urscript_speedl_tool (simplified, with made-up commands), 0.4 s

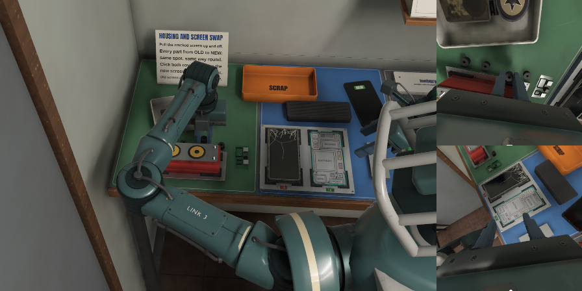R 325 874 724, -55 81 21, 36 1 93, 57. L -38 974 821, 0 100 1, 100 0 -6, 16. Base. Camera 1010, 0 77 63, 100 0 0

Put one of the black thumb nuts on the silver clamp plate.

right: speedl(in_tool([0.000, 0.000, 0.000, 0.00, 0.00, 0.00]), a=5)
right: rq_move(123)
left: speedl(in_tool([-0.027, 0.017, -0.097, 0.01, 0.00, -1.01]), a=5)
left: rq_move(240)
set_base([0.000, 0.000, 0.000])
